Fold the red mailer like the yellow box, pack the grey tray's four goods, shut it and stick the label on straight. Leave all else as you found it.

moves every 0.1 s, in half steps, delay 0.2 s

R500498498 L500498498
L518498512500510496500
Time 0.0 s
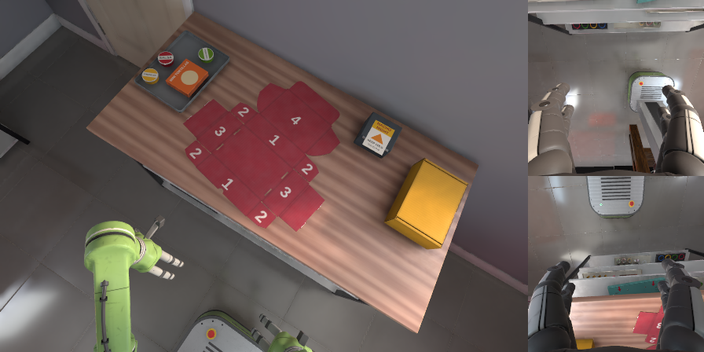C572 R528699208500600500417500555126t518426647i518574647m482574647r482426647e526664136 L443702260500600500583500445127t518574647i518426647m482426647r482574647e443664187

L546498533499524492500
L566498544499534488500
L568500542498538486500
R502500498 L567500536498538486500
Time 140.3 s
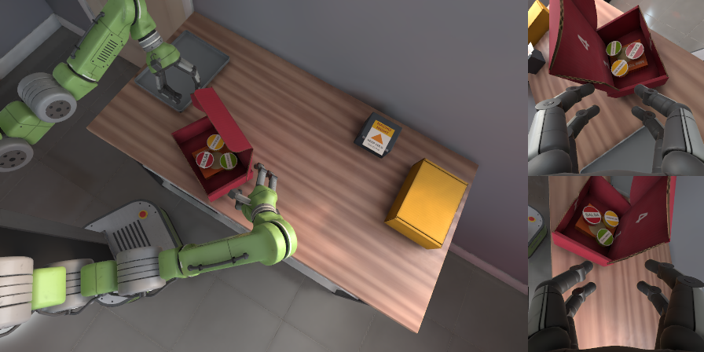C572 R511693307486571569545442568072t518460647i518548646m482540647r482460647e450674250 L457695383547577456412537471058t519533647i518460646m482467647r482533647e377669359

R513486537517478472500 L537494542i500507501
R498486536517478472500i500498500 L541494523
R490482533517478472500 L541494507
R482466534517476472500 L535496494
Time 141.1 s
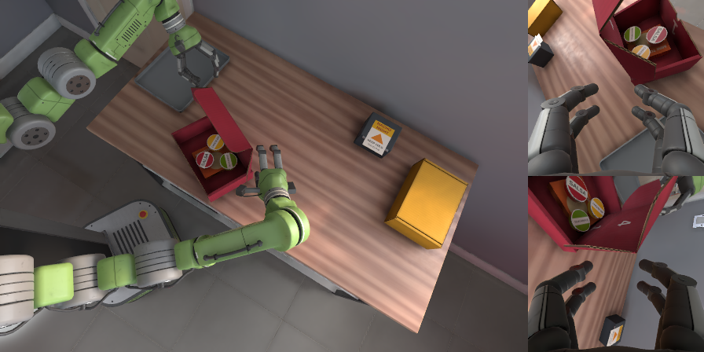C572 R515684322487559579496420559065t518460647i518541646m482540647r482460647e454676255 L471693393546577457412537472051t519533647i518467647m482467647r482533647e389663367

hold
L498498498
hold
hold
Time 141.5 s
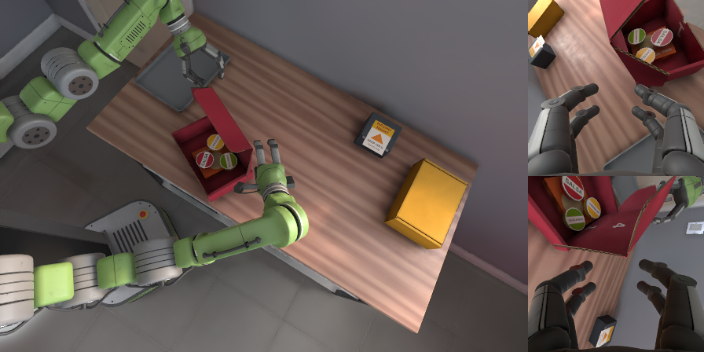C572 R515683323487559580494419559065t518460647i518541646m482540647r482460647e454676255 L474693392547577457412537471051t519533647i518467647m482467647r482533647e390663367

hold
L496498500
R500500496
L496498499
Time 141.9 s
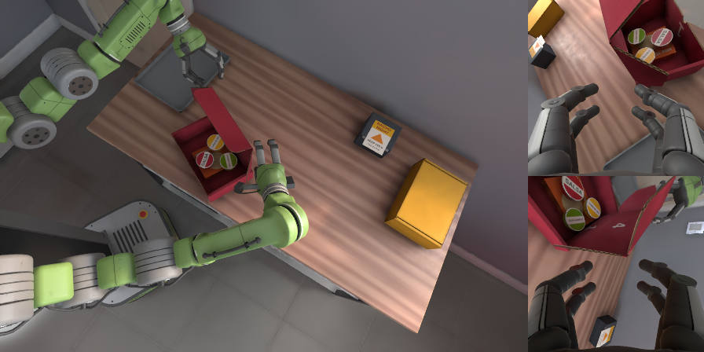C572 R514683323487559580495419559065t518460647i518541646m482540647r482460647e454676255 L473693392547577457412538471051t519533647i518467647m482467647r482533647e389663367

hold
Le511530511
hold
R487498494 L493498489
R468498486 L484500470498498500500
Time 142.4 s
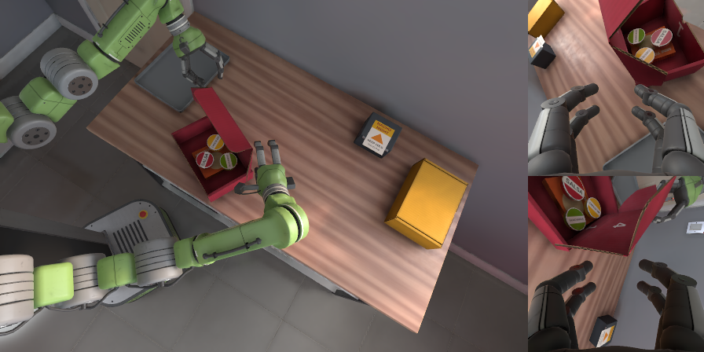C572 R515683322487559580495419559065t518460647i518541646m482540647r482460647e454676254 L473693392547577457412538471051t519533647i518467647m482467647r482533647e389663367

R452498486498498498500 L478500454
R441498495 L480500448
R439504512500498500500 L487500447
R441516527502498500500 L500504448
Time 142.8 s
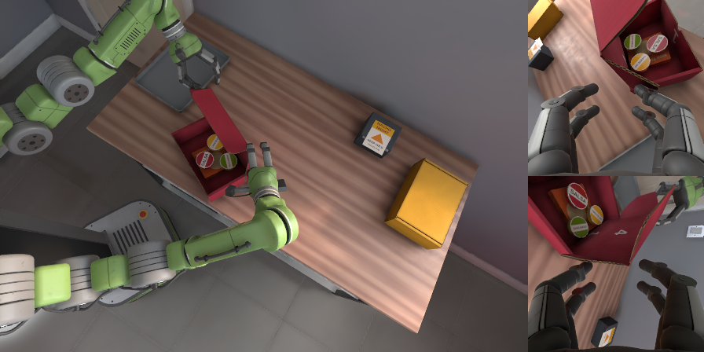C572 R506683320487560579494420559066t518459647i518541646m482540647r482460647e447679253 L470693385547577457412537470051t518533647i518467647m482467647r482533647e385667361

R449522524501494496500 L500508454500500498500
R456522505503490488500 L490514467501500496500
R462520488504486483500 L479520474503500494500
R464520482504486481500 L473524479503500494500
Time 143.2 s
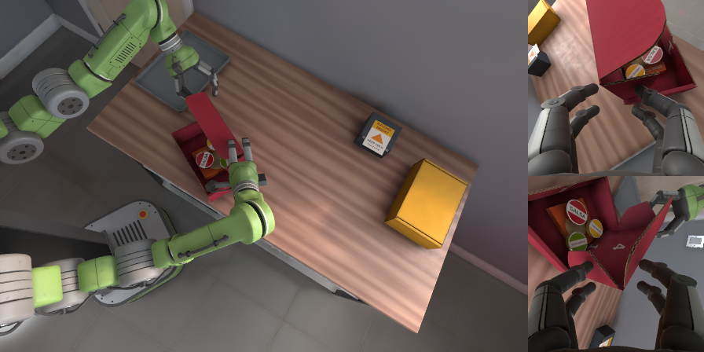C572 R496687324487560579488420558063t518461646i518541646m482540647r482460647e439685254 L469695376548577458413539471051t518533647i518467647m482467647r482533647e382671355

R466520482504486481500t501498500 L475526481503500494500
R468522484504486481500 L478528487505500493500
R470524486504486483500t501498500 L482532488505500493500
R470526488502486486500 L483534490505500493500
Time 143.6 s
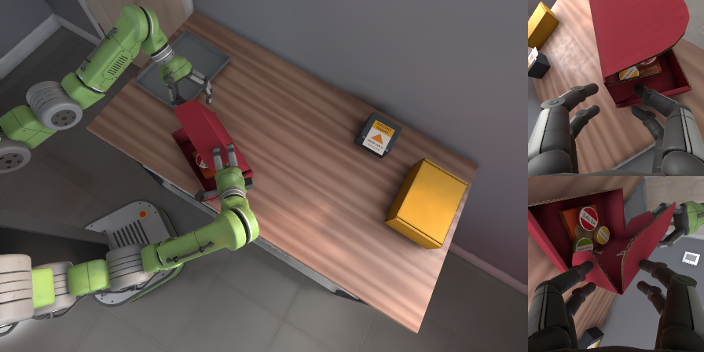C572 R489691321487559579472421554065t519460646i518541646m482540647r482460647e432691251 L464700372552575460415544472050t518533646i518467647m482467647r482533647e375677350

R468534484502488486500 L485540490505500491500
R463546480502490486500i500500501 L485554494506500487500
R463552478503490488500 L490558499506500487500
R469550480501492492500 L494550503507500491500
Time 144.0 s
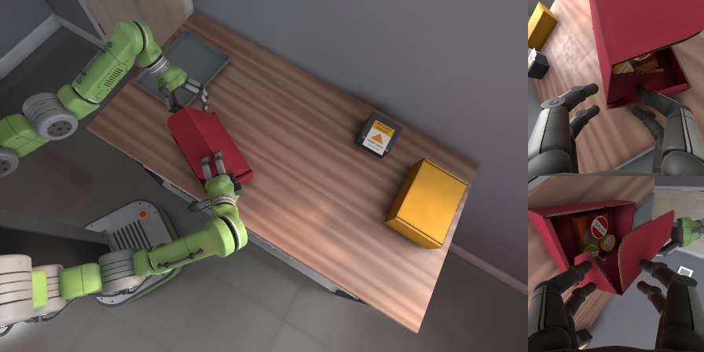C572 R483697317487559580458424550066t519458646i518541646m482540647r482460647e425696248 L461709371557573463418551474051t518533647i518467647m482467647r482533647e369684346

R480536486501496494500t500501501 L500532504505500493500t500499500
R489518495t500502500
hold
R498502502t500503500i500496500m500496500r500504500
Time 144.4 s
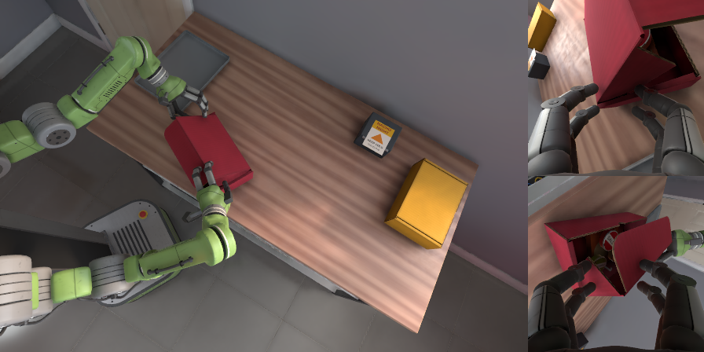C572 R478705314487559580453426547067t519458647i518541647m482540647r482460647e419701246 L461716371560572465420555476050t519533646i518467647m482467647r482533647e367689344

Rt500502500
L499506504499498504500
Rm500499500 L501514506495498511500
R505486495498504502500t500501500i500498500r500499500 L501516508496498513500
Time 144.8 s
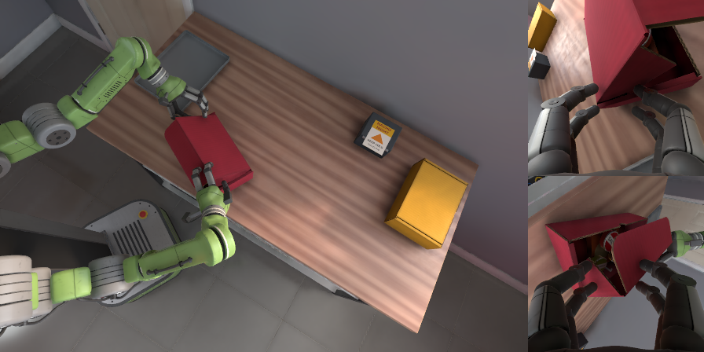C572 R478705314487559580453426547066t518459647i518541647m482537647r482463647e419701246 L461716371560572465420555476050t519532646i518467647m482467647r482533647e367689344

R516462486497514504500m500501500 L501514506t499502501
R518446484495524507500
R509444491495532509500i500501500m500503500r500496500 Lt498505502
R500446498495536511500i500501500m500503500r500497500
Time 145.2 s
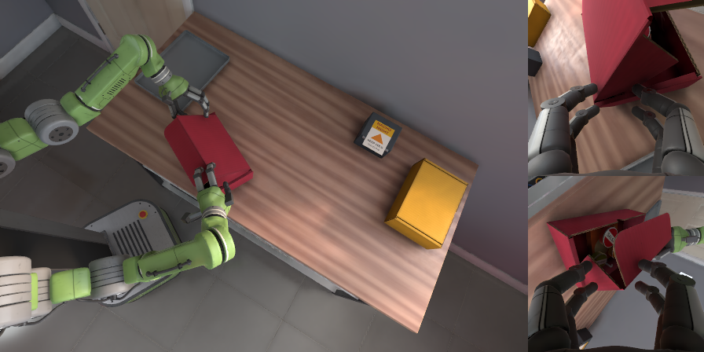C572 R481699312492560579459425552064t518459647i518540647m482537647r482463647e420698246 L461717372556574463417549473048t520530646i518466647m482467647r482533647e369687346

R496448502493538511500 Lt498506502
R495448505493538511500t500505500i500495500m500495500r500505500 Lt498507501e504524503
R491448507495538511500m500495500r500505500 Lt497507501e504524503
R486452514495538511500t500505500i500495500m500495500r500505500 Lt497508501i500502500
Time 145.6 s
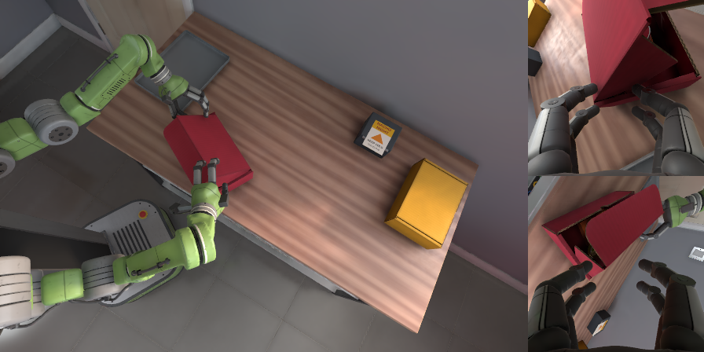C572 R481688311508564577481425564063t518460647i518540647m482539647r482461647e417695246 L461717372556574463417549473048t519530647i518466647m482467647r482533647e370688346

R481460525495536511500t500502500e492490515 Lt497508501e502514502
R474468531493536511500t500503499i500496499m500496499r500504499 L497512504t497508501
R470478538493538511500t500502500i500498500m500498500r500502500 Lt498509501
R467488542495538511500t500503500i500496500m500496500r500504500 Lt498509501
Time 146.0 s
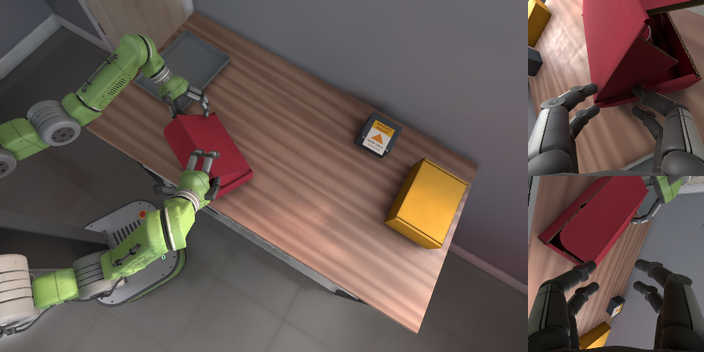C572 R478680315523568570505427569053t518465647i518534647m482534647r482466647e415692249 L461717372556574463417549473049t518531646i518467647m482467647r482533647e370690346

R465496543495536511500t500501500i500499500m500500501r500500501 Lt498509501
R465500543493536511500m500501500r500499500 Lt498510501
R465502543493538511500i500501500
R465506543495538511500
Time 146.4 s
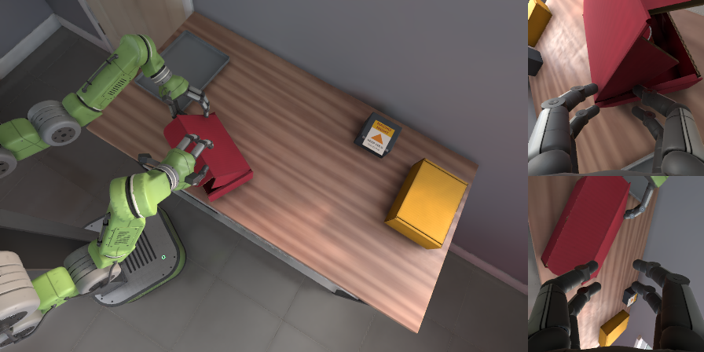C572 R472678323535573559529432567048t518467646i518532647m482532647r482468647e411690253 L461717372556574463417549473049t518531646i518467647m482467647r482533647e370690346

R467508542495536511500 Lt498511502
R469512542495536511500
R469516542493538511500
R469516542493538511500
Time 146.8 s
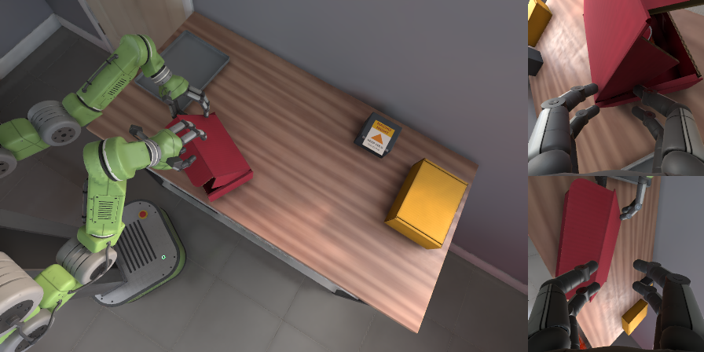C572 R465680331543578545551437559049t518467646i518533647m482533647r482467647e409687259 L462717372557574463418550473049t518532646i518467647m482467647r482533647e370690346

R469516540495536511500 Lt498511501
R476512531497528508500 Lt497512501
R486508518499514504500
R497502504500504502500
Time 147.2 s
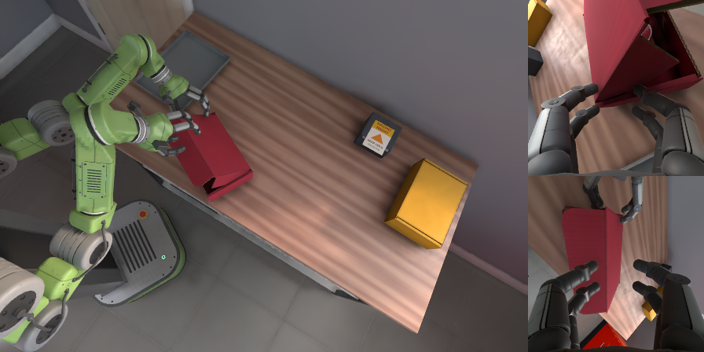C572 R460684339547583531569444546049t518467646i518533647m482533647r482467647e407682266 L462717372557574463418549473049t519532647i518467647m482467647r482533647e370690346

R500500500
Lt498512501
R494518499
R483550494 Lt498513501
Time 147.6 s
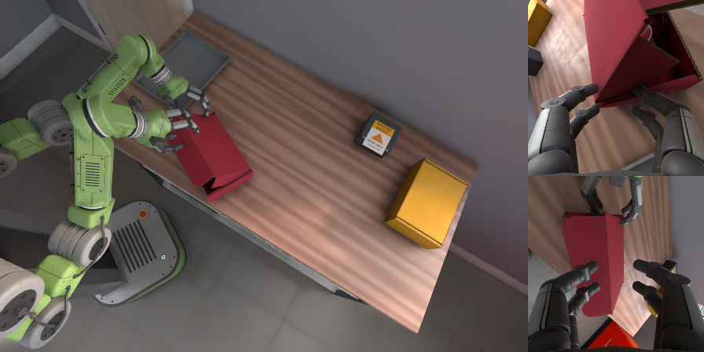C572 R459684339547583530570444545049t518467646i518533647m482533647r482467647e407681266 L462717372557574463418549472049t518532647i518467647m482467647r482533647e370690346

R483562492 Li500501499
R491548495
R502534502
R507534507498500502500 Li500501500
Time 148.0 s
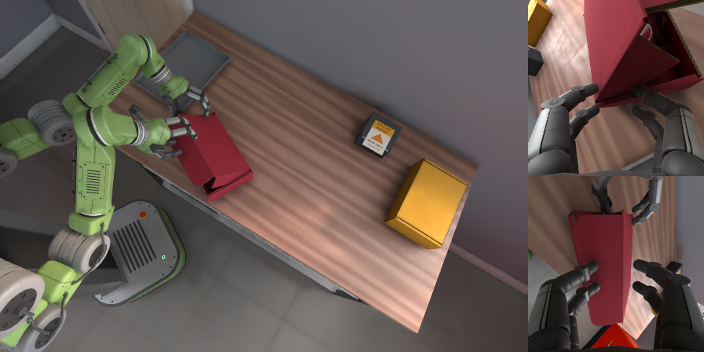C572 R457694338547583530570444545049t518467646i518533647m482533647r482467646e405688262 L462717372557574463418550472050t518532646i518467646m482467647r482533647e370690346

R509540509497500504500
R511544511497500504500
R513548510497500504500
R513550510497500506500r500499501 Li500500501
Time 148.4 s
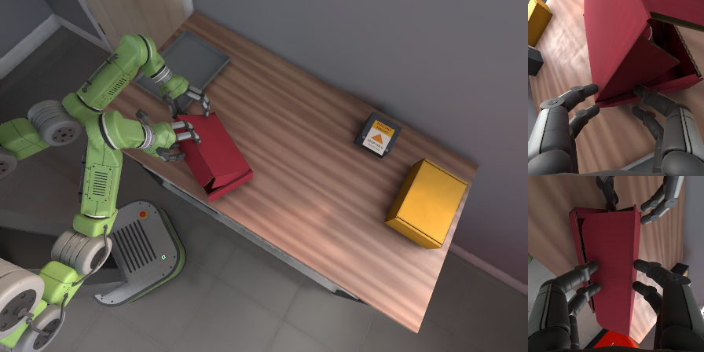C572 R459701339545585529571447545050t518467646i518533647m482533647r482467646e405690262 L462717372557574463418550473049t518532646i518468646m482467647r482533647e370690346

R511546509495498507500 Lt498513501
R504538503495498509500m500499500 Li500499500
R498530500495500509500
R494526497493500509500
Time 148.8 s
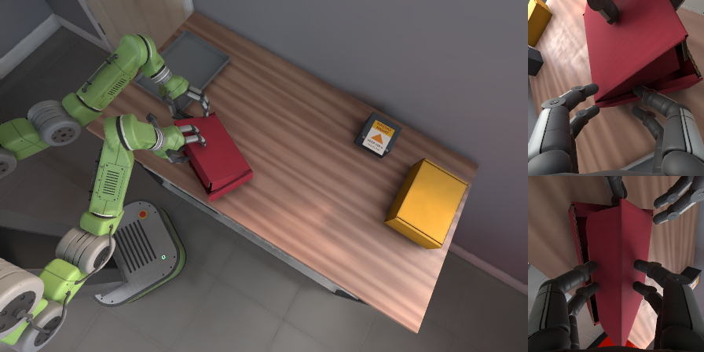C572 R460710340541587527573451547050t518466646i518533646m482533646r482465647e406691262 L462717372557574463418550473049t518532646i518467647m482467647r482533647e370690346

R496520499493500507500i500499500m500499500r500503499
Rt500503500i500497500m500497500r500505499 Lt498513501
Re506528513
hold
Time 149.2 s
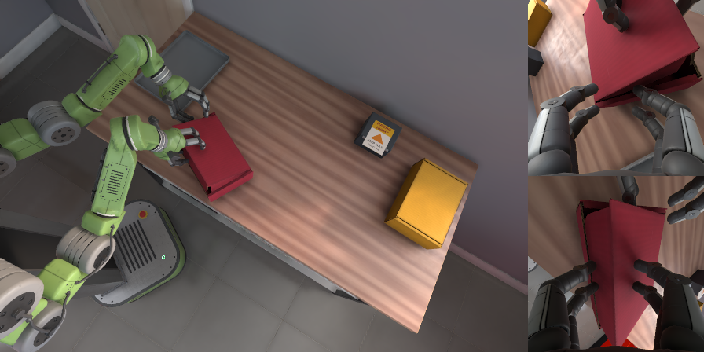C572 R459712340538589524575455549051t518465647i518533646m482533646r482465647e407691263 L461717372557574463418550473049t518532646i518467646m482467647r482533647e370690346

Rt500503499
Lt498514501
R496510499497500504500
R489518495493500509500
R485528494492500513500 L491502509
